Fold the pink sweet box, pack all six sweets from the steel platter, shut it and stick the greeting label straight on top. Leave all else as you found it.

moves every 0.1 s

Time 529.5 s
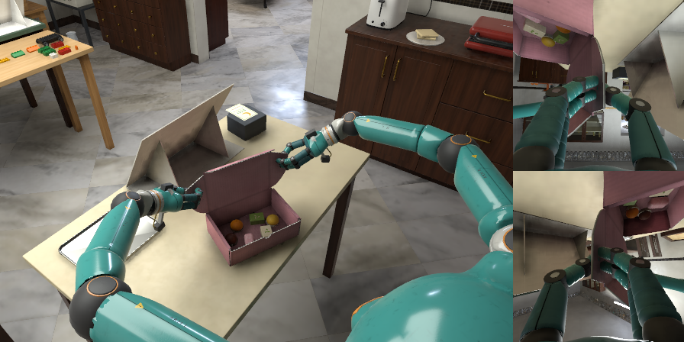C540 R521679483414550490511500401000t500492644i512506646m488508646e621637434 L456678445547549573416500555000t500507645i512493646m488491646e441632331

Le502485505
Le503484505
Le505482506
Le505485507
Le505487507
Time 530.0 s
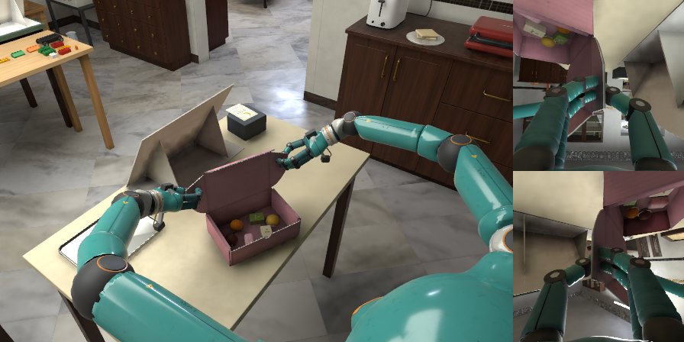C540 R521679483414550490511500401000t500492644i512506646m488508646e621637434 L456678445548549573416500555000t500507645i512493646m488491646e443623334

L498502499e506486507
R501500499501505500500 L499502498499495501500e502485499
R502499495501513500500 L501502496499489501500
R504498492500518501500 L504502493500485500500
R504498491500519501500 L504502493500484500500
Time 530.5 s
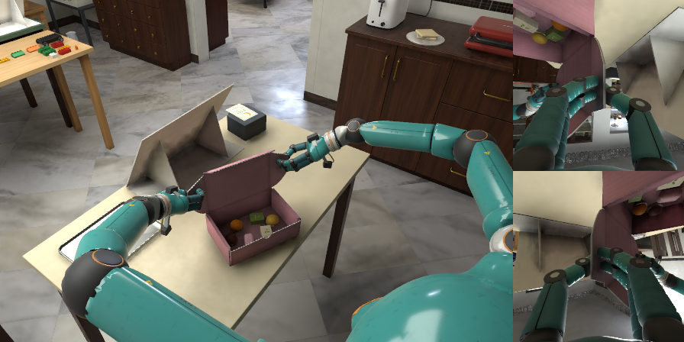C540 R522679480414550507492500400000t500492644i512505645m488508646e629633434 L457678443535549580409500541000t500507645i512493646m488491646e443617331

R503498492500519500500 L503501494499484500500
R503499492500518500500 L503501493499484500500
R502499491500516501500 L504501493500485500500
R502499489500515501500 L506501493500485500500
R502499488500515500500 L509501493500485500500
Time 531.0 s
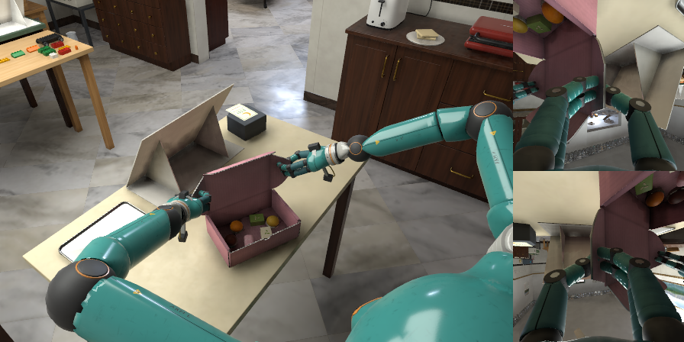C540 R523678475419549533462500407000t500492644i512505645m488508646e628612431 L460678440512549586401500514000t500507645i512493646m488491646e441615325

R502499488500514500500e470457490 L511501493500486500500
R500499487500514500500e473469491 L514501493500487500500e498508500
R496500483500513499500e473478492 L521501495499487500500
R492501479500512499500e473484493 L525501496499489500500
R488501479500509500500e476490495 L526502499500492499500
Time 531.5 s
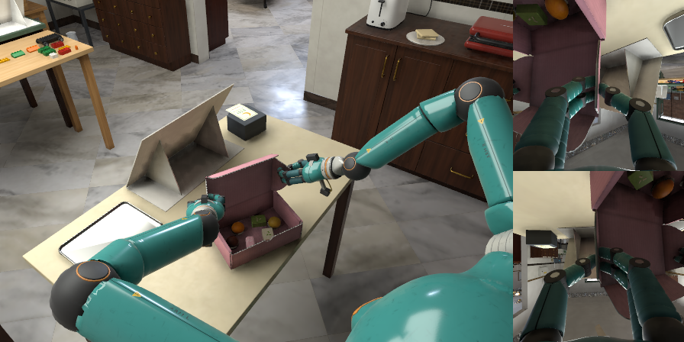C540 R522679468430550551441500419000t500493644i512506646m488506645e613596427 L468678437491550586400500490000t500506644i512492647m488493645e441617327

R486503480500507500500t500527483i500475486m500480489e479498498 L524503502501494499500t500472482i500526485m500523487
R485502483500505500500i500474484m500481489e484503500 L522503505500495500500
R489506483500502500500t500526484i500471482m500482490e493511504 L522507501500497500500t500473483i500529483m500522488
R498514477500500500500e504521509 L522516490
R503520473t500525485i500468479m500483490e509526511 L522523483t500474484i500531481
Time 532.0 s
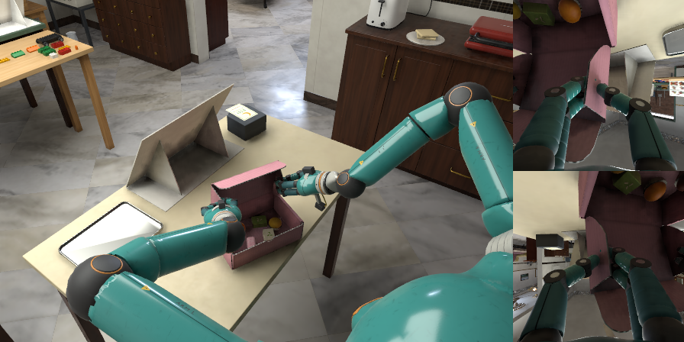C540 R521682460435548559433500426000t500494643i512510648m488505645e609600428 L475681434482548586402500480000t500505643i512488649m488494645e443621333

R503524475e508527511 L520527484t500472481i500528483
R501526481e505526509 L517529489e500511504
R499526485t500526484i500471483m500482490 L513529492e501514504
R497521489 L512525496e500515502
R495513492 L509517499
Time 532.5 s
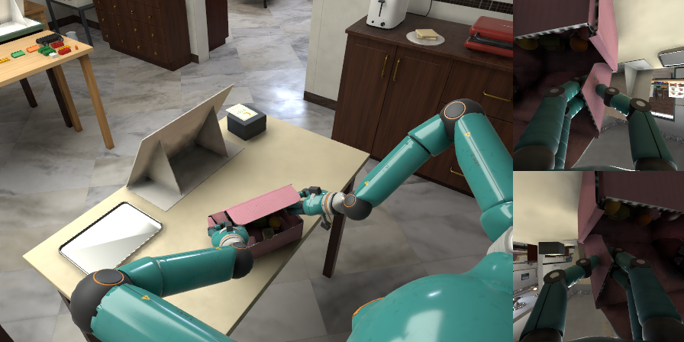C540 R524692454435548559433501426000t500494642i512511649m488504644e612612432 L479692428482547586402500480000t500504642i512487649m488494645e442629332

hold
Ri500469481m500483491
R492503496
Lt500483491i500519491m500513494
Lt500497499i500503499m500503499
Lt500501500i500499500m500499500
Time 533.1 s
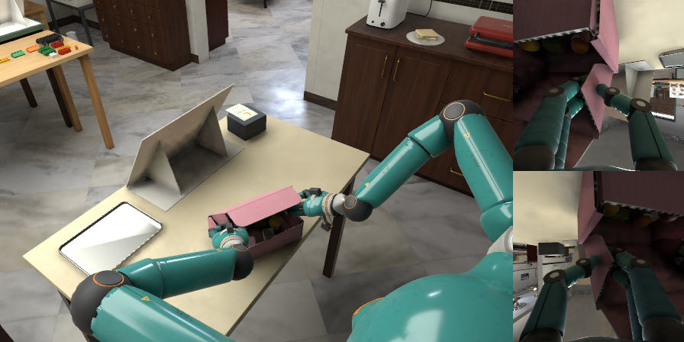C540 R524693453435548559433501426000t500494642i512511649m488504644e612612432 L480692428483547586402500481000t500505643i512485650m488494645e442630332

Lt500502500i500498499m500498500
Lt500502500i500498499m500496500
Lt500505500i500495499m500493501
Lt500514501i500490497m500486501
Lt500517501i500492497
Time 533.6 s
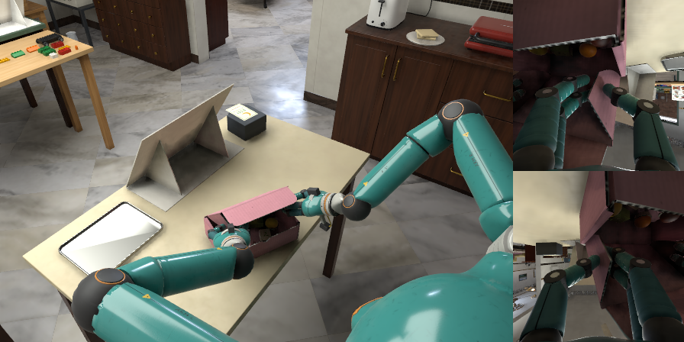C540 R523693453435549558434501425000t500495642i512510648m488506644e612612432 L480694428485549586402500482020t500518644i512477648m488484646e442630333

L501500502t500516501i500496498m500491501
Rt500524485i500471483m500479489 Lt500511501i500501500m500495501
L503499493t500510500i500498500m500494501
L511495474t500507500m500495500
L513491457499501500500t500511499i500491500m500489500
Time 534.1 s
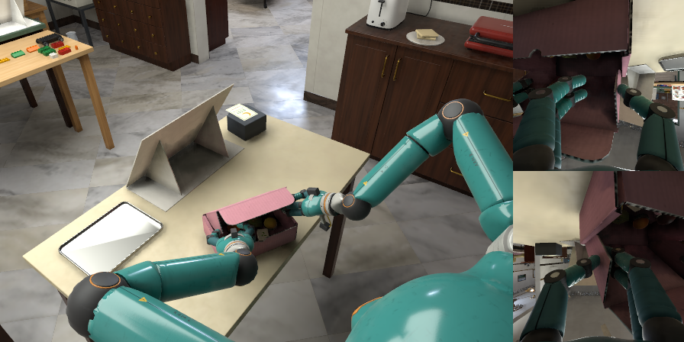C540 R523693453434549558434501424000t500495642i512509648m488507645e612612432 L484692421486550586401500483046t500537645i512474647m488475647e441629330

L507486451498503500500t500517498i500484500m500483500e488486469
L500484459497506500500t500508499i500490500m500489500e489477465
L499483477494510500500t500506501i500486500m500486500e493471469
L501484492491514499500t500503501i500488500m500488500
L502484499490516499500
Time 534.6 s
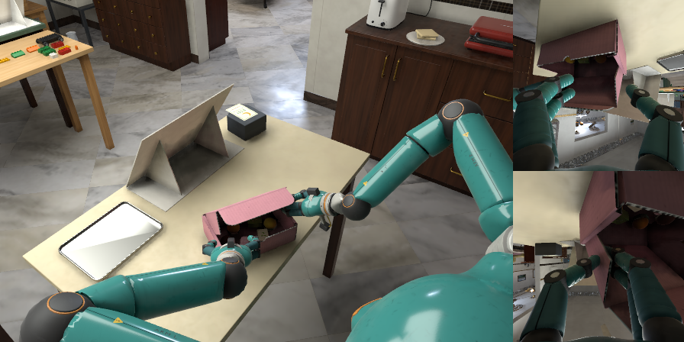C540 R523693453434549557435501424000t500495642i512509648m488507645e612612432 L485683406501558581400500501078t500550645i512454647m488455647e437617314

L502484501490516499500t500501501
Rm500478487 L503484501490516499500
L503485501491515499500
L502487501492513499500
L503491500493511499500
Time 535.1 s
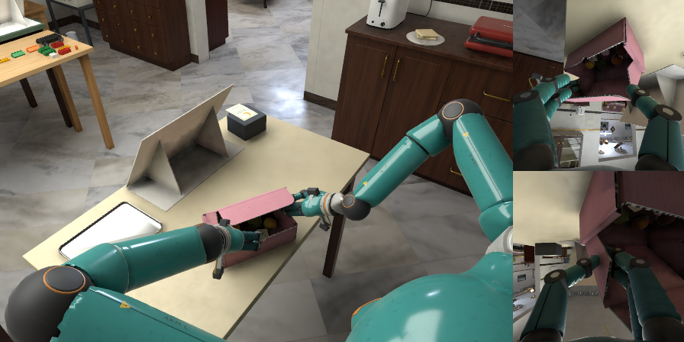C540 R523693453434549557434501424000t500495642i512509648m488507645e612612432 L488676406523570568404504528082t500550646i512451647m488452647e442598311

L502492501494509500500
L498492503496506501500e521468512
L498493503497505501500e505493503
L501498501496505499500e493510498
L502499501496505499500
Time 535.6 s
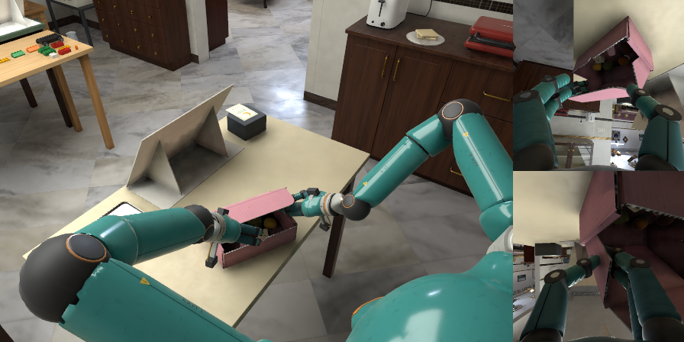C540 R523693453434549557435501424000t500495642i512509648m488507645e611612432 L488672407530575559408506538082t500550646i512451647m488451647e448588314

L502496502497505500500
L502496502497505500500
L501496504496507499500
L502496512494511499500
L502496520492514499500
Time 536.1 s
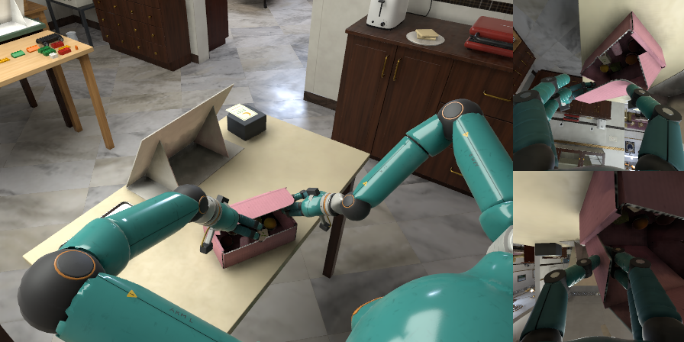C540 R523693453434549557435501424000t500495642i512509648m488507645e611612432 L489670411538579547415511551082t500550646i512451647m488451647e444596316

L503496525491516499500
Rt500523486m500477487 L503497527491516499500
L503497528491516499500
L503497528491516499500
L503497529491516500500
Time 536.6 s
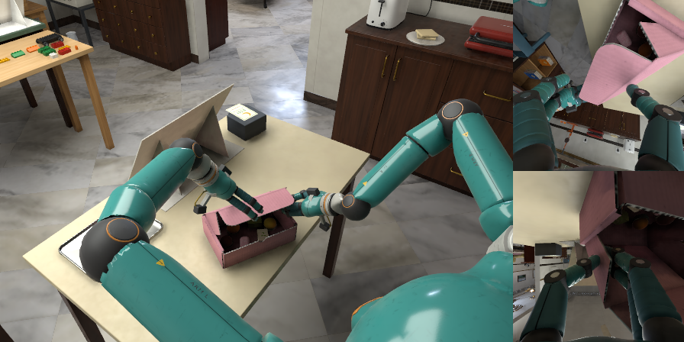C540 R523693453434549557435501424000t500495642i512509648m488507645e611612432 L491668425550584519434523572082t500550646i512451647m488451647e450606338

L503498528492515500500t500498500i500501500e531524549
L503499523493512500500t500494500i500504500m500503500e531525542
L502502518494510500500t500498500i500501500m500501500e533522537
R499502499499499500500 L504503516495509500500t500493500i500505500m500505500e538520535
L510512512495507500500t500496500i500506500m500506500e537518528
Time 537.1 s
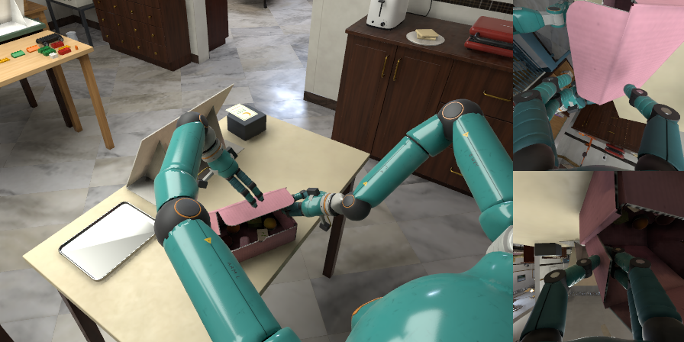C540 R523693453434549557435501424000t500495642i512509648m488507645e612612432 L494669435553585497452533581073t500545646i512455647m488454647e469619361

L514521508497505500500t500491500i500512500m500512500
L511520502500503501500t500493500m500510500
L506513497503501502500t500496500i500505500m500505500
L502506496t500498500i500502500m500502500
Lt500488498i500509499m500509499
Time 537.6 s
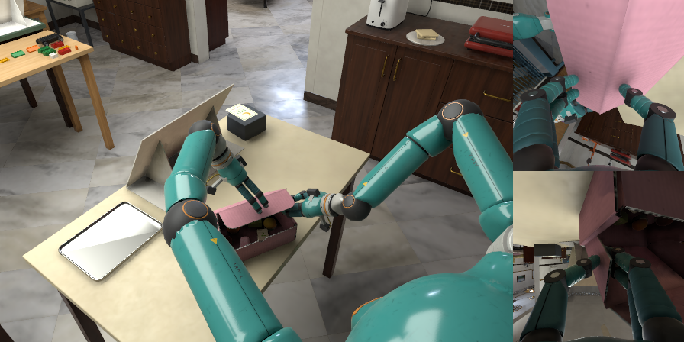C540 R523693452434549557435501424000t500495642i512509648m488507645e612612432 L498676435551586496454531583058t500539646i512464647m488464647e471622363

Lt500479495i500515497m500515497
Lt500477495i500517497m500516497
R499500500 Lt500487497i500509498m500507498
Lt500497500i500502500m500498501
Rt500519490i500477488m500481489 Lt500503501i500497501m500493502
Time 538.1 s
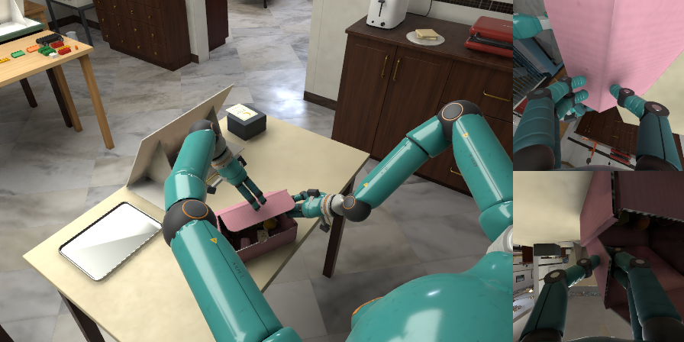C540 R523694452434549557435501424000t500495642i512509648m488507645e612613432 L498675435551586496454531583031t500524643i512475645m488478644e471622363

Rt500507497i500491496m500492497 Lt500505501i500495501m500492502
Rt500499500i500501500m500501500 Lt500506501i500494501m500494501
Rt500498500i500502500m500502500 Lt500506502i500496501
Rt500497500i500503500m500502500 Lt500509502i500495501m500495501
R500500500500500500500t500496500i500503499m500503500 L500500500500500500500t500509502
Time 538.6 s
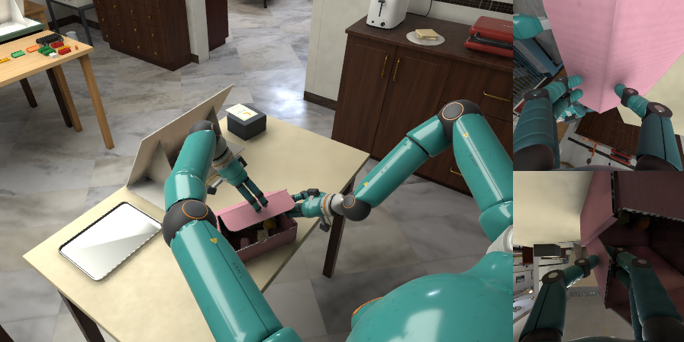C540 R523694452434549556435500424002t500492642i512513649m488510645e612612432 L498676435551586496454531583048t500533646i512468646m488468647e471622363

Rt500485502i500513498m500513501 Lt500508501i500496500
Rt500485503i500511499m500516501 Lt500502500i500497500m500498500
Rt500489502i500509499m500511501 Lt500498499i500497500
Rt500495501i500503499m500504500
Li500499500
R499501500 L500502500i500501500
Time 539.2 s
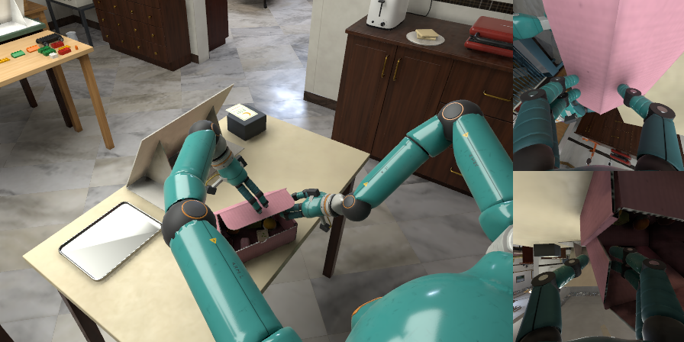C540 R523694452434549556435500424029t500477645i512523646m488523646e612612432 L498676435551586496454531583054t500536645i512464647m488466647e471622363

R502500496499500499500 L501503500t500499500
R514496481t500499500
R528492468 L501502499499500500500t500499500i500502500
R538488468500498499500e537496498
R540486477500496497500t500499500i500501500m500501500e547494495 L500501500501500501500i500501500m500501500
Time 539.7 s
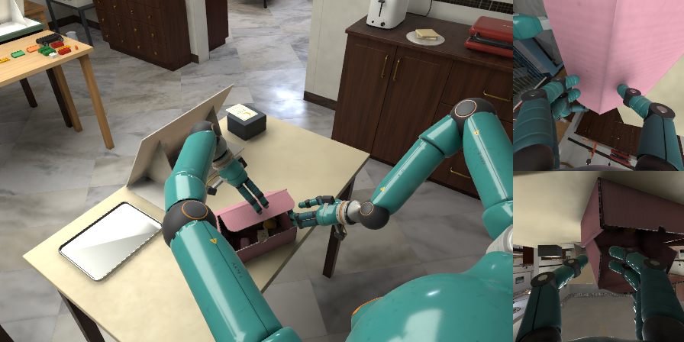C540 R533691441434551555436500423030t500476645i512523646m488523646e621611432 L499676435551586496454531583053t500536645i512466647m488466647e471622363

R531488489501491493500 L497502499505500503500t500494499i500504499m500505499
R521491497502487490500t500498500i500501500m500502500e541487488 L495504498510500505500t500490499i500507499m500508499
R514493501502485489500e535490487 L493505497512501507500t500484497i500512498m500513498
R512494503501485489500i500501500e529488487 L494505498512501507500t500488497m500510498
R511495503501485489500e520485487 L494506498512501506500t500497499i500505499m500503499
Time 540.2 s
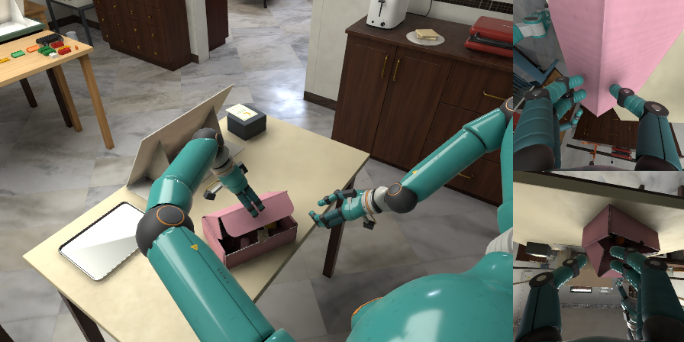C540 R544686437432560543454510412033t500474645i512524646m488525646e642605425 L497678434543590508453515587034t500524644i512471646m488475646e461618355

R511493502501485489500t500498500i500502500m500502500e514481487 L494502499513501506500t500503501i500501500m500497500
R511496501501485489500e507480488 L497507497513500507500t500506502m500495501
R510493503502486490500i500502500e501475488 L500506497514500507500t500506502i500498501m500495501
R510495502501488490500e496477490 L502509496512500506500t500506502m500496502
R508495502501489491500e498483492 L501506498510500506500t500504501i500500501
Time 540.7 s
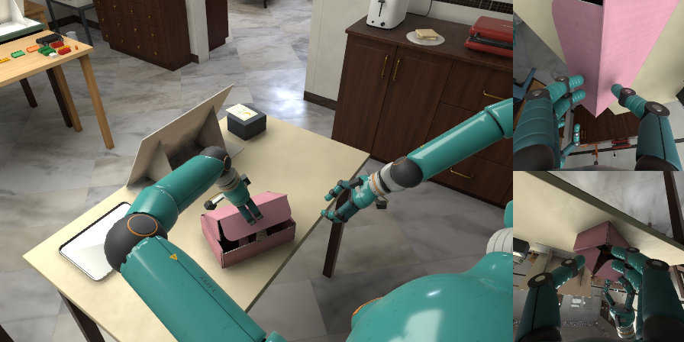C540 R551683438436573524484518403037t500472645i512527646m488526646e645593419 L495681433531589532453485587039t500528645i512470646m488472646e454613346

R507497503501490492500t500499500i500501500m500501500e501492495 L501506499509500505500t500500501m500500501
R507497502501490492500i500501500e503495496 L500507499510500505500t500495499i500503500m500504499
R507495501501489492500e503495496 L500507499511500506500t500494499i500505499
R508495501501488491500t500499500i500501500m500502500e503498497 L501507498511500506500
R509495501501487490500i500501500e506504499 L501508498513500507500
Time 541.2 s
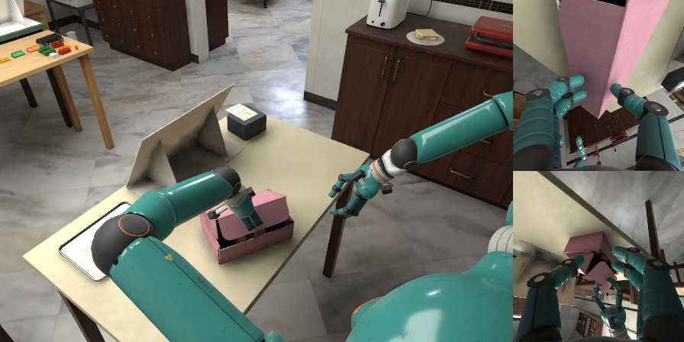C540 R555680438444582514507521402039t500471645i512528647m488528646e647590416 L495684433522584549456464582036t500526645i512472646m488475646e452609342

R509495500501486490500t500498500i500502500e508509501 L501509497513500507500m500501500
R510494500500485489500e506511503 L501508497511500506500
R510494501500484489500t500498500i500502500m500502500e502508503 L501508498510500505500
R509494501501485489500e498506504 L501507499510500505500
R508495501501487491500e498503503 L501508498510500505500
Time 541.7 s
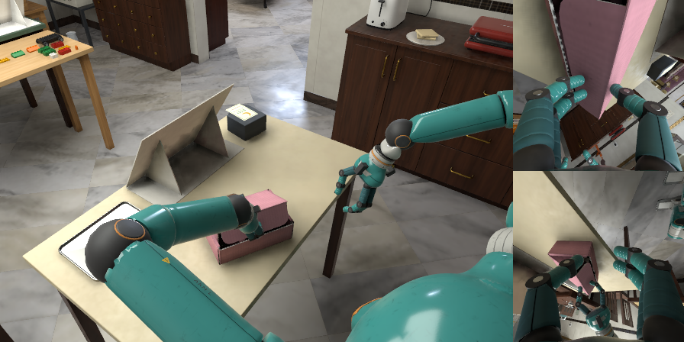C540 R561677438459591501537518409044t500469645i512530647m488530646e649595418 L496688431513575565461443573034t500525645i512472646m488476646e450610340

R504497501501493495500e499502502 L502510498510500505500
Re499501501 L502513497508500504500
R500501500500500500500 L502512496506500503500t500499500m500499500
L502510497504500502500t500501501i500501501
Lt500502501m500498501
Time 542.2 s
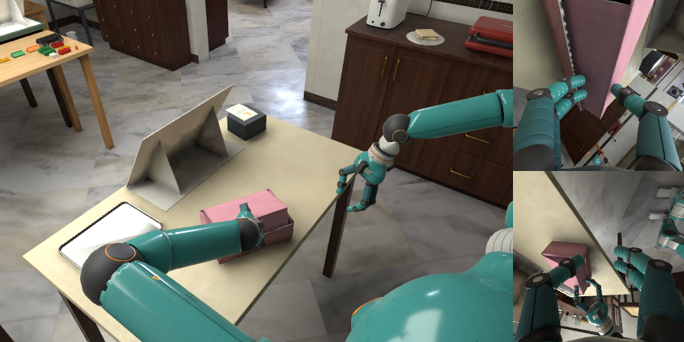C540 R562676438463593499544517412044t500469645i512530647m488530646e649595418 L497693430508566575466432564035t500527645i512474646m488475646e446621338

L501504499t500501500
L500502500
hold
L499502501498501499500t500503500i500497500m500497500
L498502499493502497500
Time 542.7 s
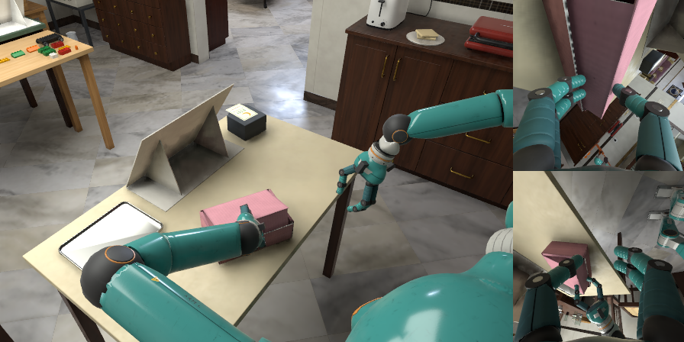C540 R562676438463593499544517412044t500469645i512530647m488530646e649595418 L497694429509566574466432565039t500529645i512474646m488473647e446622338

L496502498489502495500t500506500i500492500m500494500
L496502498487502495500t500505500i500492500m500495500
L496503498487502495500t500507500i500490501m500494500e516467510
L495502499488502495500t500506500i500491501m500495500e517469510
L495501500489502495500i500496500e513479508
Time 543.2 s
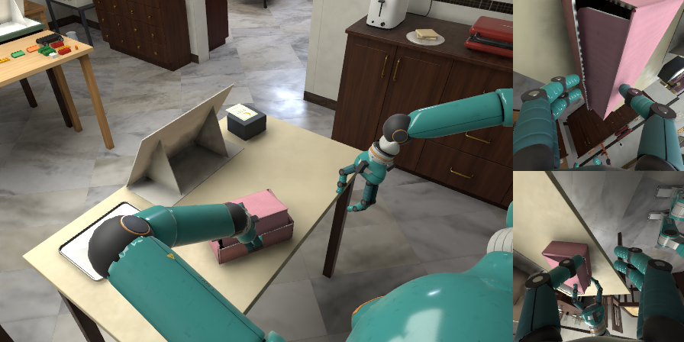C540 R562676438463593499544517412044t500469645i512530647m488530646e649595418 L496694428519579558463451579058t500539646i512464647m488466647e452607341

L497501499488501494500i500500499e506496506
L499500499486500494500i500501500
L501501499485500493500t500498500
L501502498483500492500t500497500
L502504498482500492500t500496500
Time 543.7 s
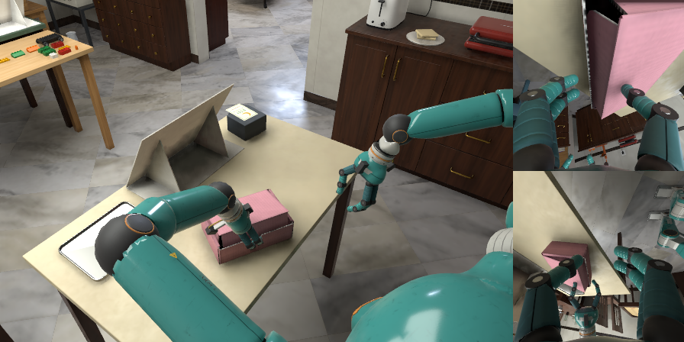C540 R562676438463593499544517412044t500469645i512530647m488530646e649595418 L495694427530588537460476588061t500542645i512463647m488464647e452611344

L502507498482500492500t500496500e506520514
L502511497486500493500t500495500e507517514
L502513497491501496500t500495500
L502514497495501498500t500495500
L501515498
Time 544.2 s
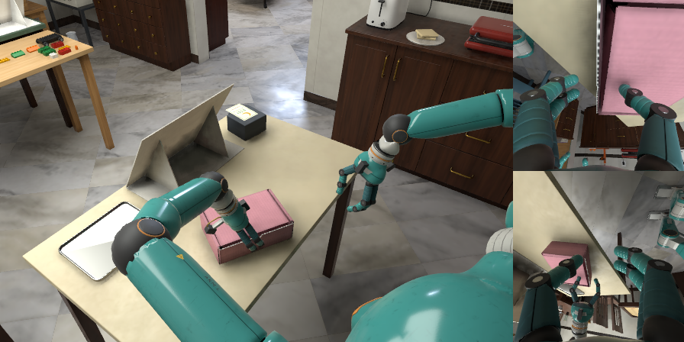C540 R562676438463593499544517412044t500469645i512530647m488530646e649595418 L496699427538590519459498591057t500538645i512463647m488464647e455619349

L500515498t500497500
hold
L501507497
L501497496t500498501i500501500m500501500
L499484498495497499500t500498501e502490500
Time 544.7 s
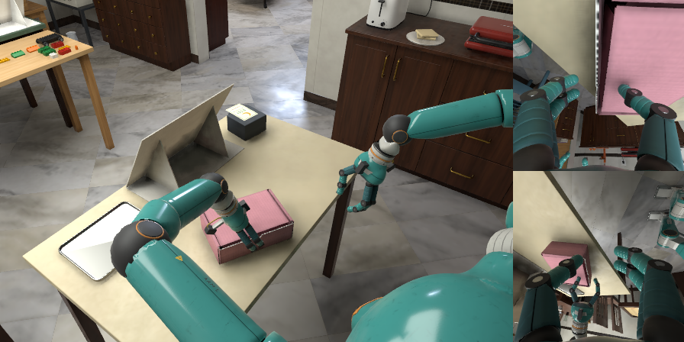C540 R562677438463593499544516412044t500469645i512530647m488530646e649595418 L496699427538590520459497591057t500537645i512463647m488464647e454619348

L496470502495493498500e502484498
L492471504494489497500t500498500i500502500m500502500e502486498
L489485505493487496500t500494499i500506499m500506499
L488494506493485496500t500498500i500502500m500502500
L488497506493484496500t500491498i500507499m500507499
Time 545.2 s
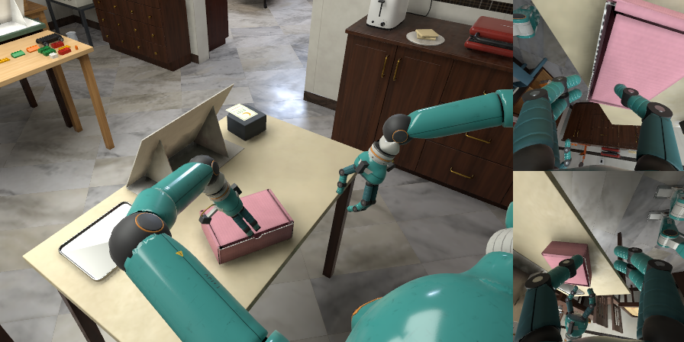C540 R562676438463593499544517412044t500469645i512530647m488530646e649595418 L492688428540590517441510580046t500531645i512467646m488468646e455614348

L488496506493484496500t500499500i500503500m500503500
L488495506493485496500t500495499i500505499m500505499
L488496506493485496500t500489498i500509499m500509499e504499504
L488496506493484496500t500498500i500502500m500502500
L487495506493484496500t500492499i500507499m500507499
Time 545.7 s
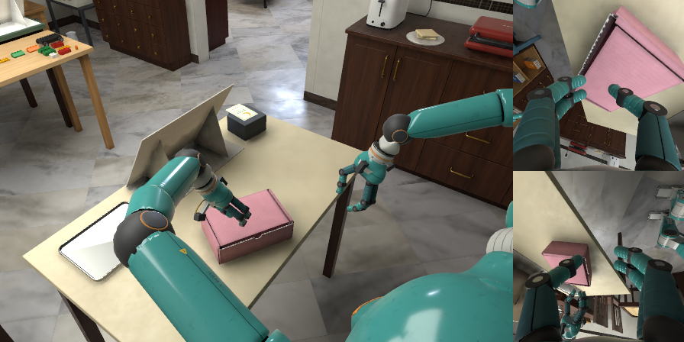C540 R562676438463593499544517412044t500469645i512530647m488530646e649595418 L486686431542589517424524560031t500523644i512474646m488475646e456615349

L487497506493484496500t500503502i500499501m500499501e500508503
L488496506493484496500t500501501i500500501m500500501e500508503
L488496506492485496500t500496500i500504500m500504500e503507504
L488495506493485497500t500499500i500501500m500501500e503505505
L488496506493484497500t500493498i500506498m500506498e502506504
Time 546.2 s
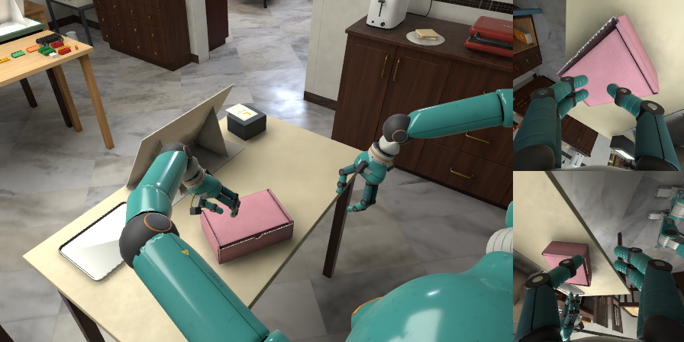C540 R562676438463593499544517412044t500469645i512530647m488530646e649595418 L478683435544588518412538527025t500520645i512478646m488478646e457618351

L488496506493484496500t500501501i500503501m500502501
L488496506493485496500t500496499i500504499m500503499
L488496506493485496500t500488496i500509498m500509498
L488496506493484496500t500499500i500501500m500501500
L489496506493484496500t500494498i500506499m500506499e505509506
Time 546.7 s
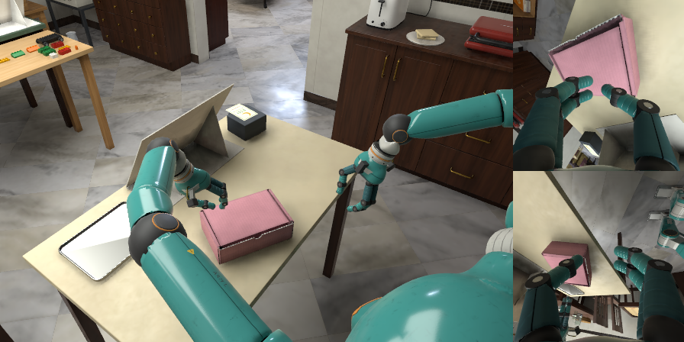C540 R562676438463593499544517412044t500469645i512530647m488530646e649595418 L471681438545587519412547495010t500512642i512485645m488485645e460621354

L488495506493484497500t500504503i500500502m500499502e505512506
L487496505493485497500t500501502i500502501m500502501e508510508
L488496506493485496500t500499501i500502500m500501500e513507511
L492498505495488497500t500488495i500510496m500510496e511505511
Lt500497499i500503499m500502499
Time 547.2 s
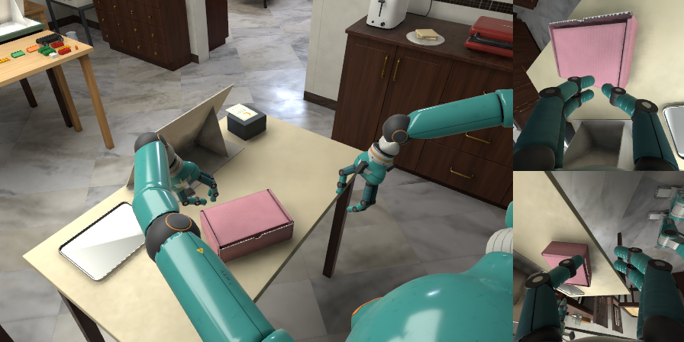C540 R562677438463593499544517412044t500469645i512530647m488530646e649595418 L466679441546586521420550467010t500513644i512487646m488486646e465626359

L499499500t500494498i500506499m500506499
L499501500500500500500t500508504i500495503m500496503
L499500500
Ri500499500
R496500511503501504500t500504500i500495500m500496500e503508502
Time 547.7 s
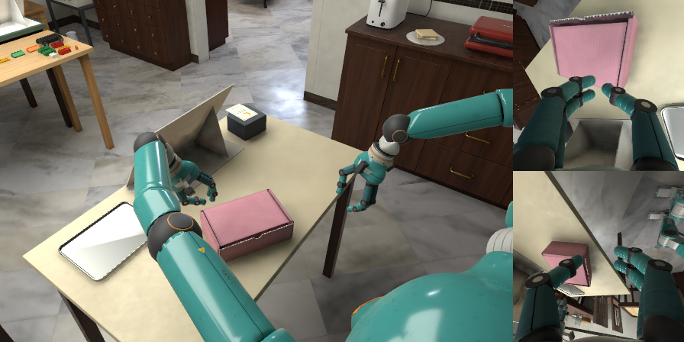C540 R562676438463593499544517412044t500469645i512530647m488530646e649595418 L465679441546586521421550464010t500514645i512487647m488487646e465626359

R490501527507503509500e506512503 Li500499500m500499500
R488501538510504513500t500504500i500495500m500496500
R489499541512504514500t500504500i500495500m500496500
R491498540513504514500t500504500m500496500
R494497539513503513500t500504500m500496500
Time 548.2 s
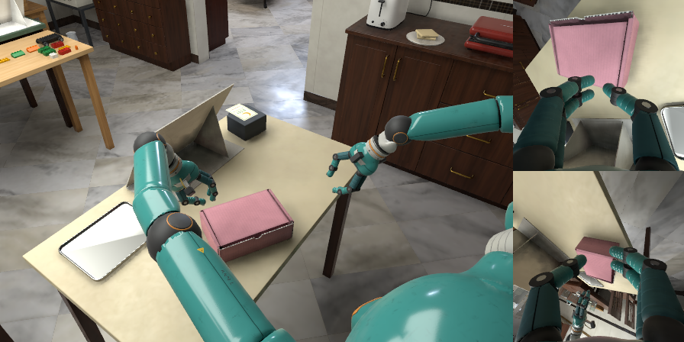C540 R556676458445581519532541415032t500475645i512523647m488525646e651601420 L465678441546586521421550464011t500515646i512486647m488487647e465626359

R496495539513502513500t500507498i500495498m500495499
R499494538514501513500t500501500i500499500m500498500
R502493536514501512500t500506499i500495499m500496499
R504492534514501512500t500498501i500502501m500501501
R507491531515500512500m500501501
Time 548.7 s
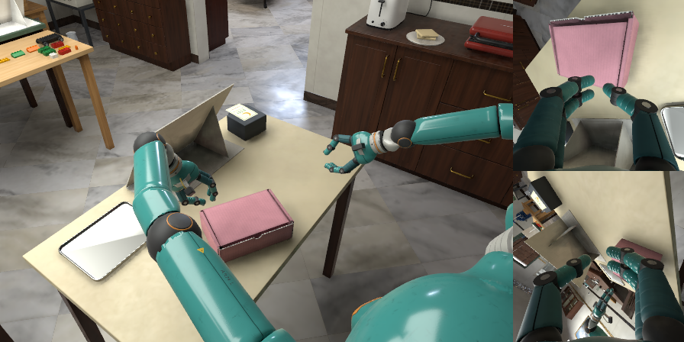C540 R556673477431562537519565427023t500480644i512519646m488520646e654606420 L465678441546586521421550464011t500515646i512486647m488487647e465626359

R509491529515499511500e510516499 Le500500501
R511490526515498510500e513520500
R515491523515497510500e512518498
R517490518516496509500
R519490515516495508500
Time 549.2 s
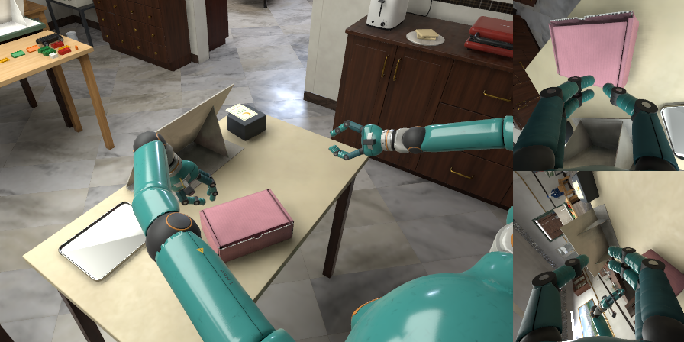C540 R562667491420535548507586449027t500477645i512522646m488522647e660614419 L465678441546586521421550464011t500515646i512486647m488487647e465626359

R520495509515493507500
R521495504515492507500
R523496499515491506500
R525498494514489504500
R527501488513488503500
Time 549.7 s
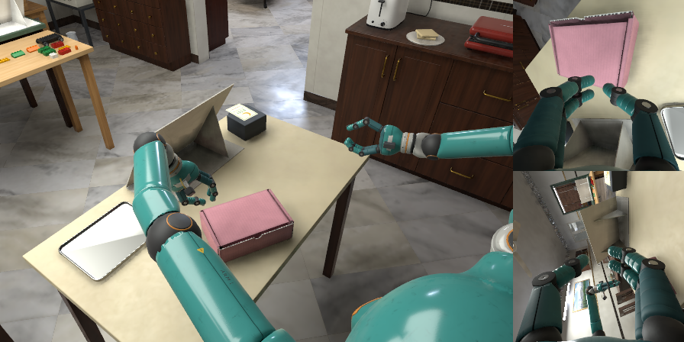C540 R574663493410511542502597477027t500477645i512522646m488522647e663618417 L465679441546586521421550464011t500515646i512486647m488487647e465626359

R528504484512487502500
R530507479511485501500
R532509475509484500500e504503498
R534510472508484499500e504502498
R535511469506483499500e505502496
